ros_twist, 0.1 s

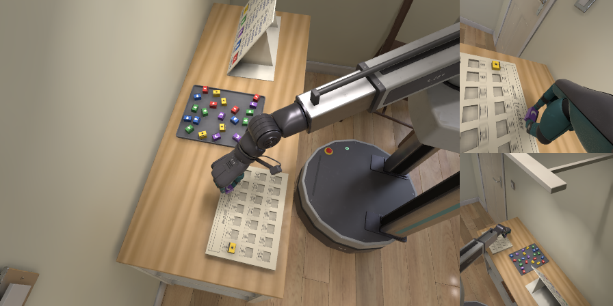R 593 471 73, 1 -1 -100, 66 75 0, 5, tips 16 29 121, 16 65 123, 7 33 70, -8 29 64, -17 31 56. Base. Camera 496 779 855, 14 -47 -87, -95 -31 1

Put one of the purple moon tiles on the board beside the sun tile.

twist: {linear: {x: -0.057, y: 0.083, z: 0.000}, angular: {x: 0.00, y: 0.05, z: 0.73}}
gripper: {position: 0.000}
thumb: {thumb_x: 0.000, thumb_y: 0.000, thumb_z: 0.000}
index: {index_x: 0.000, index_y: 0.000, index_z: 0.000}
middle: {middle_x: 0.000, middle_y: 0.000, middle_z: 0.000}
ring: {ring_x: 0.000, ring_y: 0.000, ring_z: 0.000}
little: {little_x: 0.000, little_y: 0.000, little_z: 0.000}
cmd_vel: {linear: {x: 0.000, y: 0.000}, angular: {z: 0.00}}
